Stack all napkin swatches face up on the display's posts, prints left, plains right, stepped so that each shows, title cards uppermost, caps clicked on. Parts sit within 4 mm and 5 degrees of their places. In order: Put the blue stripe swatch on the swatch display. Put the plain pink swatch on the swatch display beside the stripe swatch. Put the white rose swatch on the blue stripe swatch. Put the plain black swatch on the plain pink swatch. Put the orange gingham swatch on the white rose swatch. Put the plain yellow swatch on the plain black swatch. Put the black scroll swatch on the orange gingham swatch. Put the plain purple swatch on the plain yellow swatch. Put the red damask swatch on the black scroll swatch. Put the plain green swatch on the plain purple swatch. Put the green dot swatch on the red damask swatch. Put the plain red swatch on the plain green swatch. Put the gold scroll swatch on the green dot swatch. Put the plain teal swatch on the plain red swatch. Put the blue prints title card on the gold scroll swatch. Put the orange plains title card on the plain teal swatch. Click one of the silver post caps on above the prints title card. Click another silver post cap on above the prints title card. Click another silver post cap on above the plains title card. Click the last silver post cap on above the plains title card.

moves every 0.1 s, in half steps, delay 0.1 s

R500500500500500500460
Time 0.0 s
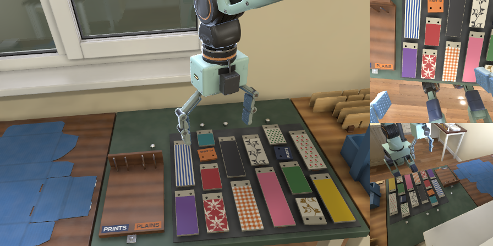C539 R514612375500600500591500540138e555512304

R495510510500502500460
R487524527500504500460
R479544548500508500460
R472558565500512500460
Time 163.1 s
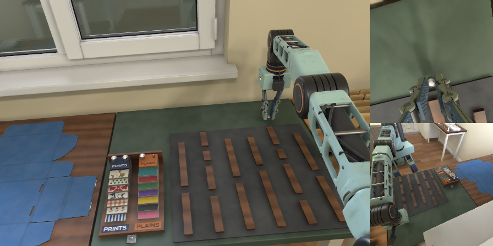C539 R568669466500600500600500508015e565591379

R434446462
R416474451
R406490448
R406492448
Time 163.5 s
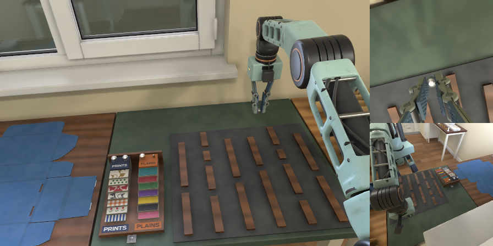C539 R555658459500600501600499508015e558568373

R406494448
R406494448
R408494447
R408494447
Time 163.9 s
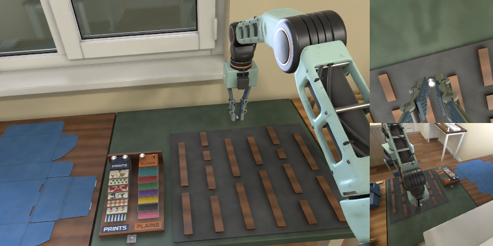C539 R534656448501600501600499507015e547556365

R408494447
R406494448
R407492449
R409492449
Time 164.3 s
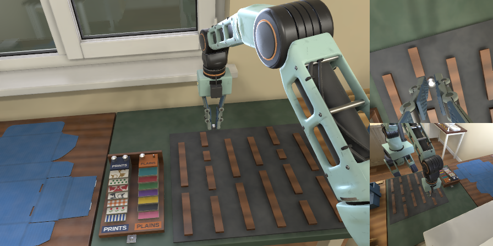C539 R514655436500600501600499507015e537550358

R408494447498500501500
R408494447
R408494447
R411494448
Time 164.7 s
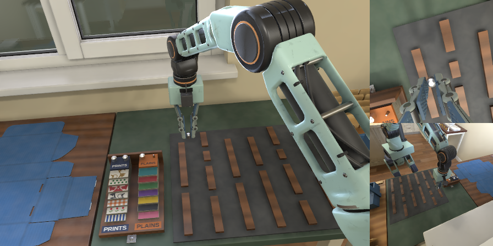C539 R493653425500600500600499507015e528548352

R411496450
R416502453
R439512465
R462520480
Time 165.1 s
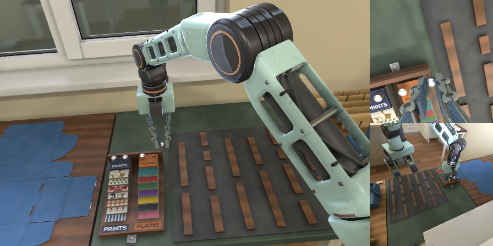C539 R474653414501600500600499507015e519548346

R485516492
R495506497
hold
hold
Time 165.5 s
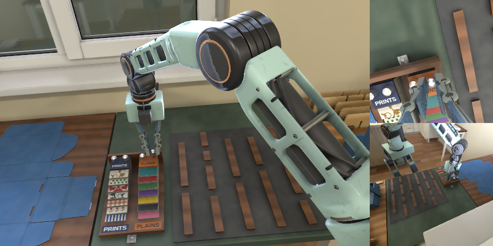C539 R469656411500600500600500507015e516550346

hold
R500502500
R500504500
R500508500
R500510500
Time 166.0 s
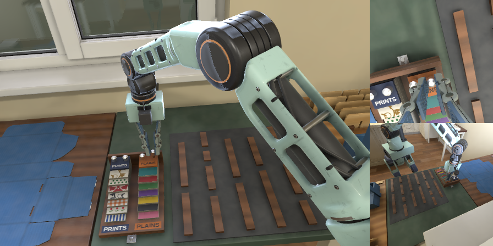C539 R469656411500600500600500507015e516550346

R500512500
R500512500
R500514500
R500512500
